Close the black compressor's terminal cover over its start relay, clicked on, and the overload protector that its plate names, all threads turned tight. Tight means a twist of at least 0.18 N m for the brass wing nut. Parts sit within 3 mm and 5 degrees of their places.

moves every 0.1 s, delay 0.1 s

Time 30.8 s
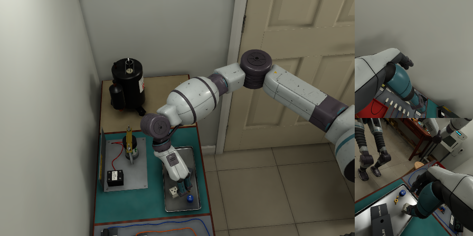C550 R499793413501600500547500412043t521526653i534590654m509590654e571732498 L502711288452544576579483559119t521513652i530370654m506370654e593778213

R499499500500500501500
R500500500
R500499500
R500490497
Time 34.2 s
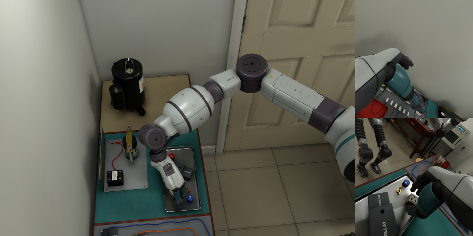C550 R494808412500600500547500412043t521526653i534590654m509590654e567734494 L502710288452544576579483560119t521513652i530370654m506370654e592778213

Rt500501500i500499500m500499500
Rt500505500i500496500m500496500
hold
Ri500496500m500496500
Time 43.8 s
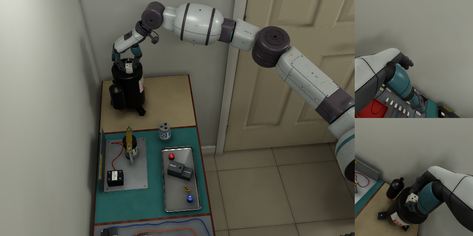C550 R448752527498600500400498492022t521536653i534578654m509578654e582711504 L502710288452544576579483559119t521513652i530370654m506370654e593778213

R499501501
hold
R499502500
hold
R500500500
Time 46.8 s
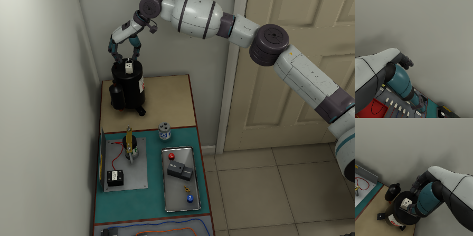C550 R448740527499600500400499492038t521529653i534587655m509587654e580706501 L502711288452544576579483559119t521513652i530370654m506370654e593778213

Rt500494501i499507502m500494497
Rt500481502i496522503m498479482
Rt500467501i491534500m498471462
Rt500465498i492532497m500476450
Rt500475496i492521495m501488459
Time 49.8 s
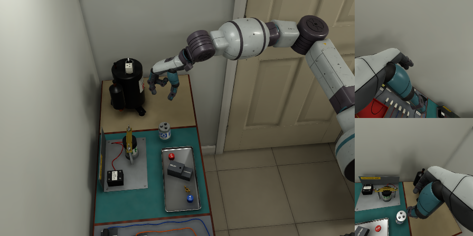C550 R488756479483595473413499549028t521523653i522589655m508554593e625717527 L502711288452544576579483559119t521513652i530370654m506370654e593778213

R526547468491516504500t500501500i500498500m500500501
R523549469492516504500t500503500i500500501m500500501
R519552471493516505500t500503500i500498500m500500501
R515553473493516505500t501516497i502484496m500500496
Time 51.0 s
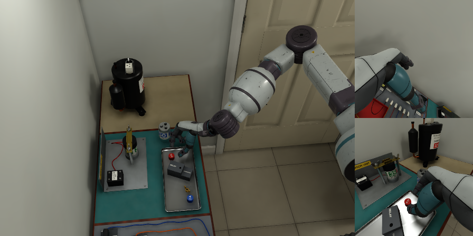C550 R497803458456584469443500582021t521529654i523587655m509554593e618726526 L502711288452544576579483560119t521513652i530370654m506370654e593777213

hold
R500499500
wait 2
R497503498500500501500
R493507497
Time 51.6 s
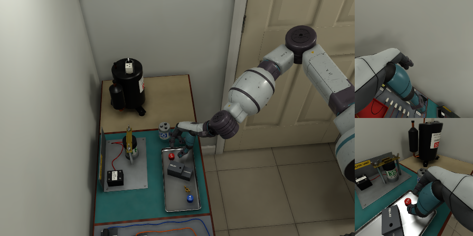C550 R497803458456584469443500582021t521529654i523587655m509554593e618726526 L502711288452544576579483559119t521513652i530370654m506370654e593778213

R492511496
R493512496
R494511496
R495508497
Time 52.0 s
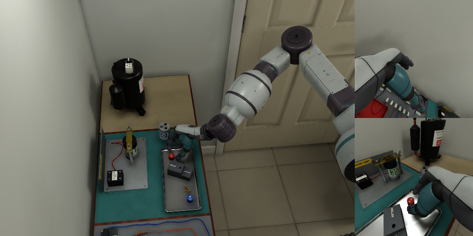C550 R493808456455584469443500582021t521529654i523587655m509554593e613726524 L502711288452544576579483560119t521513652i530370654m506370654e593777213

R497506498
R499504499
hold
R500500500
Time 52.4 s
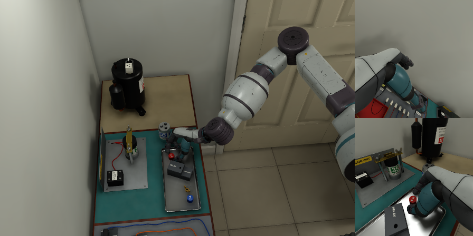C550 R493810455455584469443500582021t521529654i523587655m509554593e611726523 L502711288452544576579483559119t521513652i530370654m506370654e593778213

Rt500503500i500498500
Rt500507500i500494500
hold
Rt500506500i501494500
Rt500505500i501494500
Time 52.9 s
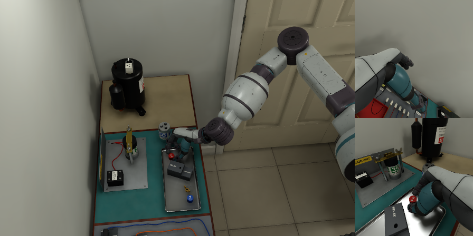C550 R492810455455584469443500582013t522535654i523582655m509554593e611726523 L502711288452544576579483559119t521513652i530370654m506370654e593778213

Rt500505500i501494500
Rt500502499i500498499
Rt501507498i501493498m500500498
Rt501512496i502489496m500499496
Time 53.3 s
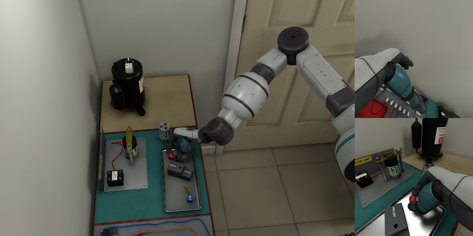C550 R492810455455584469443500582009t522537653i523579655m509554593e611726523 L502711288452544576579483559119t521513652i530370654m506370654e593778213

Rt501513496i502487496
Rt501513496m500500496
Rm500500496
Rm500500496
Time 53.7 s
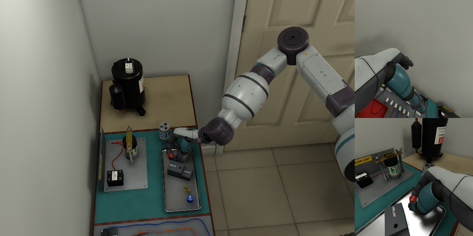C550 R492810455455584469443500582008t521538653i524578655m509554588e611726523 L502711288452544576579483559119t521513652i530370654m506370654e593778213

Rm500500496
hold
R500499500m500500496
R500490500
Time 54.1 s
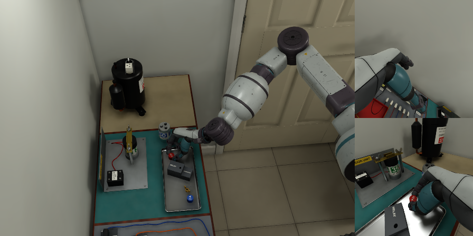C550 R492810455455584469443500582008t521538653i524578655m509554584e611726523 L502711288452544576579483559119t521513652i530370654m506370654e593778213

R500480500m500500496
R499468501
R498458503m500501498
R496449507500499500500
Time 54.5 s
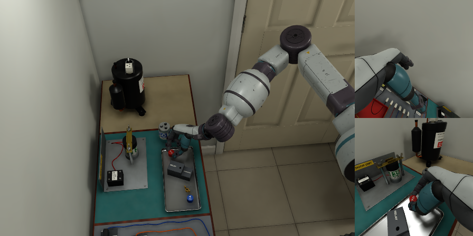C550 R492797456455584469443500582008t521538653i524578655m509554579e615723524 L502711288452544576579483559119t521513652i530370654m506370654e593778213

R494444512500498500500e516495504
R490443518500497500500e517498505
R488446522
R485449528500498500500
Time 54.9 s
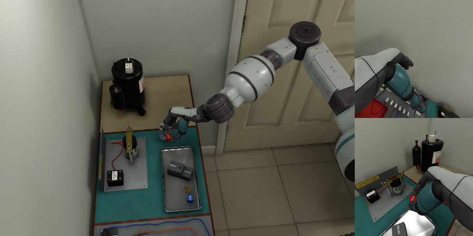C550 R489774463456584468441500580008t521538653i524578655m509555579e622721526 L502711288452544576579483559119t521513652i530370654m506370654e593778213

R482451531500498500500
R481455536500498500500
R479459539500498500500
R477463542500498500500
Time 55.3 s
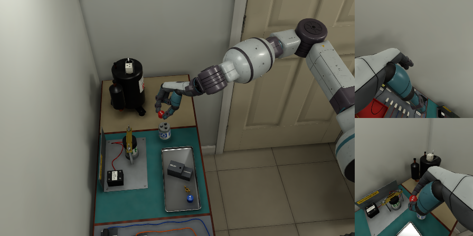C550 R481754478458584466438501578008t521538653i524578655m509555579e624717526 L502711288452544576579483559119t521513652i530370654m506370654e593778213

R476466544501498501500
R475470546501498501500
R474474549500498501500e490494496
R473479550t503512497m500501500e488494495
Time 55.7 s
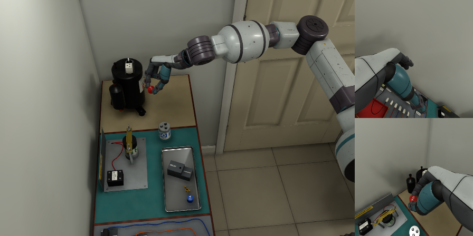C550 R470741497459584464435500576008t521538653i524578655m509555579e621714525 L502711288452544576579483560119t521513652i530370654m506370654e593777213

R473484551500499500500e484492493
R472487552501498500500e480491491
R472491552
R473496550501499501500
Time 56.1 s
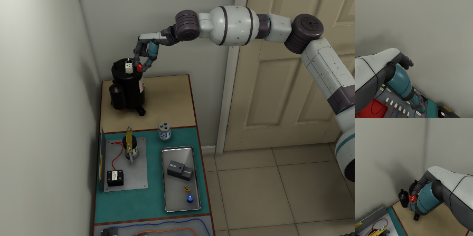C550 R459735519461584463432501574008t522538653i524578655m509556579e612710521 L502711288452544576579483560119t521513652i530370654m506370654e593778213

R475500546500499501500
R479503539
R483505532501500501500
R488506523
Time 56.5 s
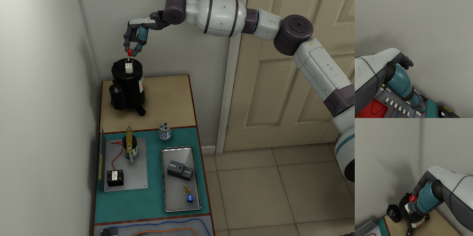C550 R450735536461584462431501572008t522538653i524578655m509556579e602708516 L502711288452544576579483560119t521513652i530370654m506370654e593777213

R492505515
R496503507
hold
R500501500
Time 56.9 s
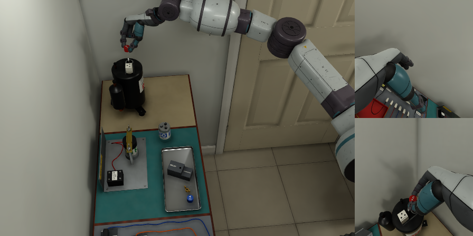C550 R448737540461584462431500572008t522538653i524578655m509556579e598709514 L502711288452544576579483560119t521513652i530370654m506370654e593777213

hold
hold
hold
R501508501
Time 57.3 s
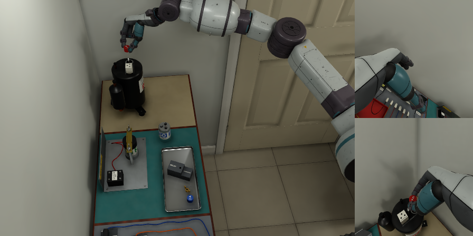C550 R448737540460584463431500573008t522538653i524578655m509556579e599709514 L502711288452544576579483559119t521513652i530370654m506370654e593778213

R501517502
R501526502
R500530501
R500527500
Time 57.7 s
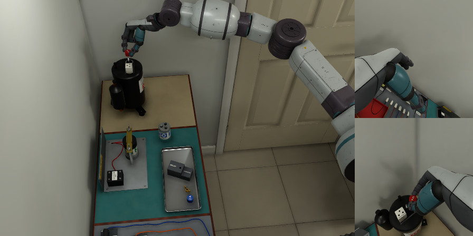C550 R448746541460584463431500573008t522538653i524578655m509556579e600712516 L502711288452544576579483559119t521513652i530370654m506370654e593778213

R500521500
R501515500
R501511499
hold
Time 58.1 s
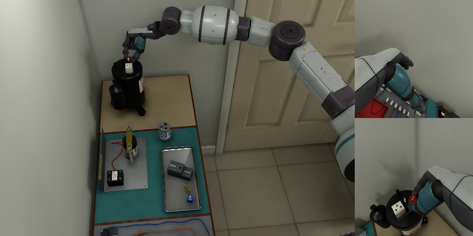C550 R448754541460584463431500573008t522538653i524578655m509556579e601714517 L502711288452544576579483559119t521513652i530370654m506370654e593778213

R499501500
hold
hold
R500502500
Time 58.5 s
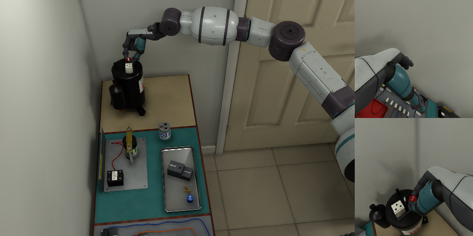C550 R448754541460584463431500573008t522538653i524578655m509556579e600715517 L502711288452544576579483559119t521513652i530370654m506370654e593778213

R500503500t501509498i501490498
R500503500t500503499i500497499
Rt500499500i500501500
hold
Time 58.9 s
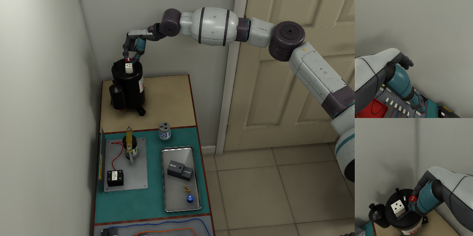C550 R448755541460584463431500573010t522537653i523579655m509556579e600715517 L502711288452544576579483559119t521513652i530370654m506370654e593778213

Rt500499500
Rt500499500i500500499
Rt500496500i500502500
Rt500495500i500504500
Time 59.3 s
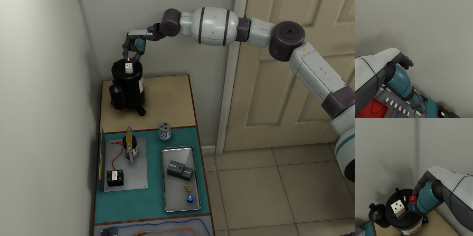C550 R448755541460584463431500573012t523536653i523581654m509556579e600715517 L502711288452544576579483559119t521513652i530370654m506370654e593778213

Rt499495500
Rt499495500i500501500
R501498500
R504488501t498496501
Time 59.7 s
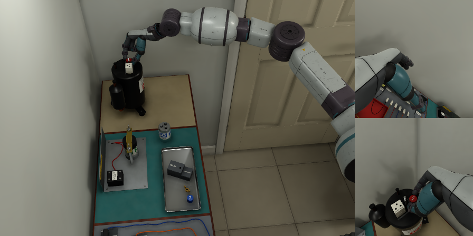C550 R448754541461584463431500573018t523532653i523583655m509556579e600715517 L502711288452544576579483559119t521513652i530370654m506370654e593778213

R507474501m500500501e505495502
R512460493501503499500t499501500i499501500m500499507e511489503
R518455482502506497500t500499500i499503500m500500507
R523460465503509496500t500496500i499507500m500500507
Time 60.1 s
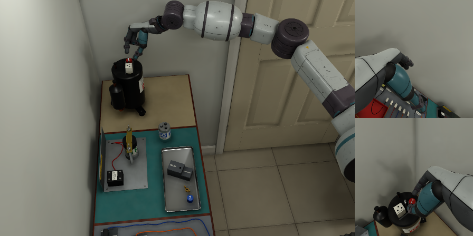C550 R454738536460585467436500577020t522530653i523585655m509555585e605710518 L502711288452544576579483559119t521513652i530370654m506370654e593778213

R526471452504512494500t500492500i499509500m500500503
R526484443505514493500t500490500i499511500m500500503
R525492440504514493500t500492500m500500503e505486498
R525500439504514493500m500499505e498486495
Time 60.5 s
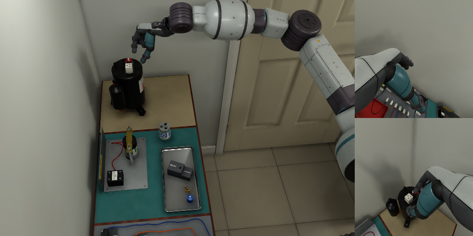C550 R465732513461590480453500588035t521520653i522596655m509555589e612703519 L502711288452544576579483559119t521513652i530370654m506370654e593778213

R525505440503514492500e491484491
R525510440503513491500t500499500
R525514440502513491500m500500501
R525517441502514491500
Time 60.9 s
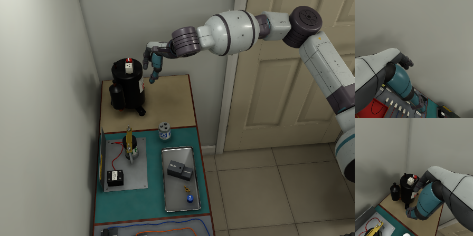C550 R474735492467594489469500595036t522519653i522597655m509554592e608696515 L502711288452544576579483559119t521513652i530370654m506370654e593778213

R524521443502514491500
R524524444502514491500e471483477
R523528445501514491500
R522532447500514491500
